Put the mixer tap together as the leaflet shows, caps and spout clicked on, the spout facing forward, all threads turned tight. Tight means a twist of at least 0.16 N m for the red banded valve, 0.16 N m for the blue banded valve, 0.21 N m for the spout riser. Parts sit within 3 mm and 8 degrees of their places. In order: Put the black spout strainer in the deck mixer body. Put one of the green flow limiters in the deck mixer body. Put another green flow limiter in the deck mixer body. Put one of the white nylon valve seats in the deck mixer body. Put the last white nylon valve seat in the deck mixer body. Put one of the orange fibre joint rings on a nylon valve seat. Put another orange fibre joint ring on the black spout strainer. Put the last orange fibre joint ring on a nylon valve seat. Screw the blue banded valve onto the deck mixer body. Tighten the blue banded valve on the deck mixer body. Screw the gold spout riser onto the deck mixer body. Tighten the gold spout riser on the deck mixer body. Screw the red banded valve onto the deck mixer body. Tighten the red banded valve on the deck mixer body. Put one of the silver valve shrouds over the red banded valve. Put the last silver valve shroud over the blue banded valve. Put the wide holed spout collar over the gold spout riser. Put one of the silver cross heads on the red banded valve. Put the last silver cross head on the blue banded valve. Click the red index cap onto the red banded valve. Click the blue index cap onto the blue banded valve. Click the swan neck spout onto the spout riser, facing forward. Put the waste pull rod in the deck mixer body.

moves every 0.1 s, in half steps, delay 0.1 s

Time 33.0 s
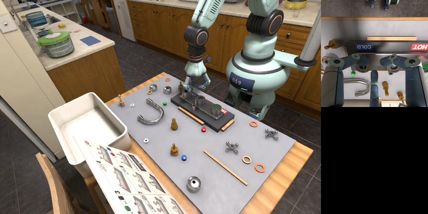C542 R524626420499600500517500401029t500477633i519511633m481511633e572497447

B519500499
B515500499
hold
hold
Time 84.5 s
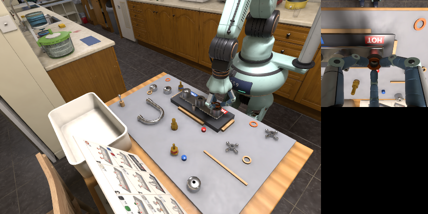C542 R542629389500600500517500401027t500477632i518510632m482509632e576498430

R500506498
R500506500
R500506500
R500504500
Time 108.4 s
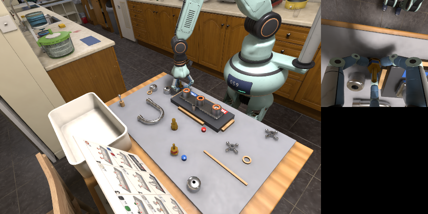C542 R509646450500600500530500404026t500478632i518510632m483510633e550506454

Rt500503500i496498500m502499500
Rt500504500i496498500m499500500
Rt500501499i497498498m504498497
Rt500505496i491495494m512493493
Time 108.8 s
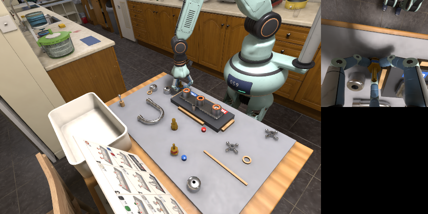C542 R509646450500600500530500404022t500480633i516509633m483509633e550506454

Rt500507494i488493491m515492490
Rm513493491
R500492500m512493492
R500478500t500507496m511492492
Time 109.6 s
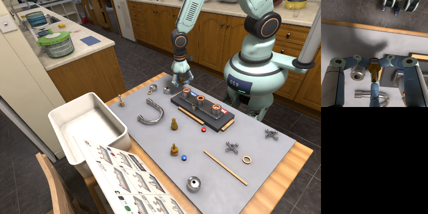C542 R510635448500600500527500404020t500481631i516508632m486509632e558500455

R511444438500510498500t500511493i483493488m515489487
R513456426500508498500
R515468426498508498500i483494488
R513478436498508500500
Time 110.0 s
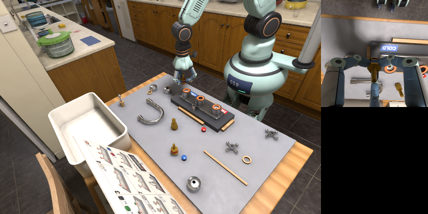C542 R513625433500600500520500402020t500481631i516508632m486509632e566496450

R509488448500506500500
R507498460
R504502474
hold
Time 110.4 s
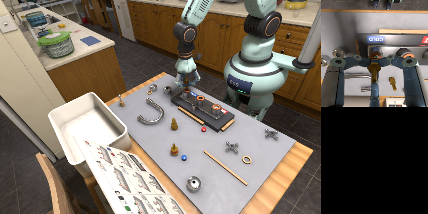C542 R514624424500600501518501402020t500481631i516508632m486509632e567496446

R502500498498502500500
hold
hold
R498502500
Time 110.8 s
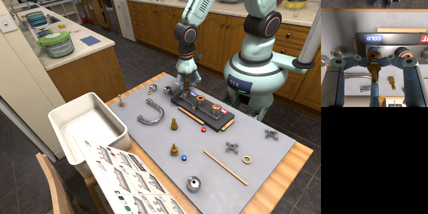C542 R514624423500600500517500401020t500481631i516508632m486509632e567496447

R498506502i482495488m514488488
R500508502
R500508500
R500508500
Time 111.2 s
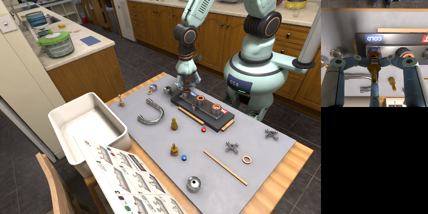C542 R514625424500600500517500401020t500481631i516508632m486509632e566497446

R500510500
R500508500
R500506500
R500506500
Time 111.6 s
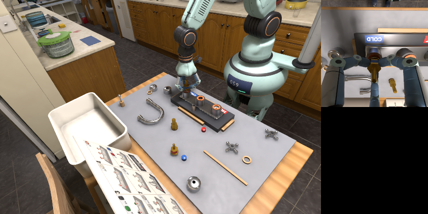C542 R514627423500600500517500401020t500481631i516508632m486509632e565498446

R500506500
R500504500
R500504500
R500504500
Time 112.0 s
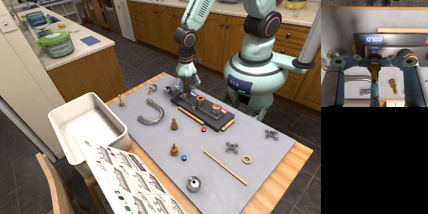C542 R514628423500600500517500401020t500481631i516508632m486509632e564498445

Rt500511494i481496488m514487487
hold
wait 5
R500500502500546500500
R500500502500594498500
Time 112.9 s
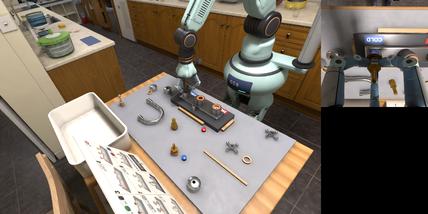C542 R514629423500600500512500401020t500481631i516508632m485509632e564498445

R500500502500610498500
R500500502500612500500
R500500502500610500500
R500500502500610500500
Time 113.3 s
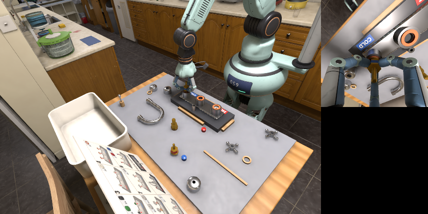C542 R514629424500600500434500425020t500481631i516508632m485509632e564498445

R500500502500610500500
R502500502500610500500
R502500502500610500500
R502500502500612500500
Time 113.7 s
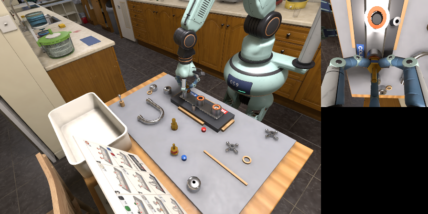C542 R514629424500600500400500499020t500481631i516508632m485509632e564498445

R502500502500612500500
R502500502500610500500
R502500502498612500500i481496488m514486487
R502500502498612500500
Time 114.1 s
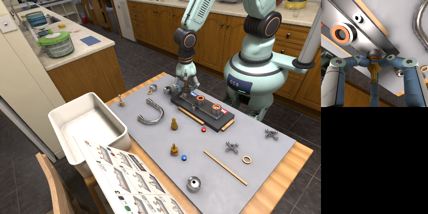C542 R514629424500600500442500582020t500481632i516508632m485509632e564498445

R502500500500610498500
R502500500500610498500
R502500500500612500500
R502500500502612500500
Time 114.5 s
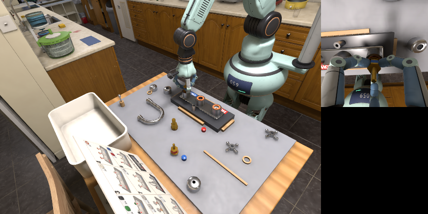C542 R514629424501600500512500599020t500481632i515509632m485508632e564498445

R502500500502612500500
R502500500500602500500
R502500500500564500500
R502500500500522500500
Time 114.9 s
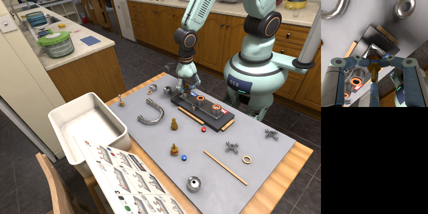C542 R514629424500600500580500560020t500481632i515509632m485508632e564498445

hold
hold
R502502500500496500500t500506497i490497495m508492494
R502502500500494500500t500501500i499500500m501500500
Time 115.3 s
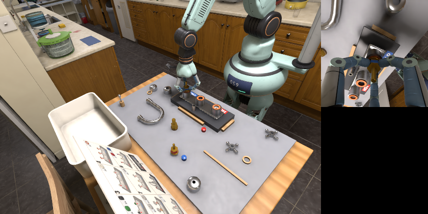C542 R514629424500600500581500559020t500481632i515509632m485508632e564498445

R502502500500494500500t500498500i502501500m498501500
R500502500500494500500t500496500i504502500m496502500
R500502500500492500500t500496500m497502500
R500500500500484500500
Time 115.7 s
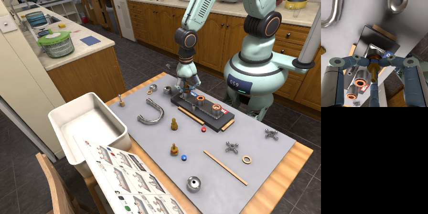C542 R514629424500600500578500563028t500477632i518511632m482510633e564498445

R500500500500446500500t500499500i502501500m498502500
R500500500500408500500
R500500500500392500500i501501501
R500500500500390500500
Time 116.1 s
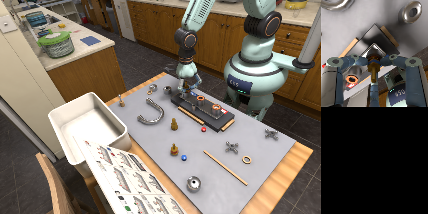C542 R515629424500600500539500592031t500475632i520511632m480511633e564498445

R500500500500388500500
R498500500500386500500
R498500500500388500500
R500500500500388500500
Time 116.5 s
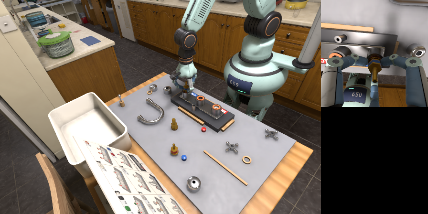C542 R514629424501600500455500589032t500475632i520512633m480512633e564498445

R500498500498388500500
R500498500498388500500
R500500500500390502500
R500502500500388502500
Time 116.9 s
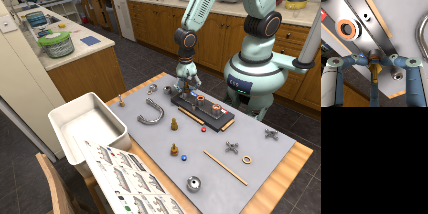C542 R514629424500600500403500525032t500475632i520512633m480512633e564498445

R500500500500388500500
R500500500500388500500
R500500500500388500500
R500500500500390500500
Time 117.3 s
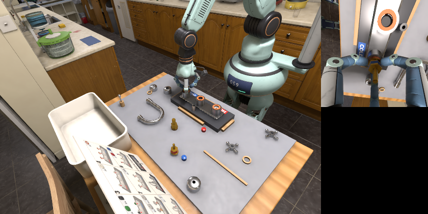C542 R514629424500600500418500443032t500475632i520512633m480512633e564498445

R500500500500388500500
R500500500500388500500
R500500500500388500500
R498500500500388502500
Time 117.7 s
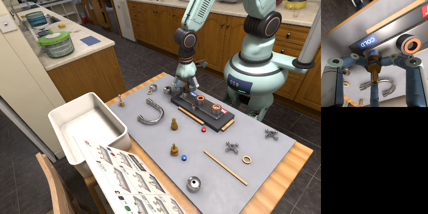C542 R514629424501600500490500401032t500475632i520512633m480512633e564498445

R498500500500388502500
R500500500500388500500
R500500500500386500500
R500500500500396502500
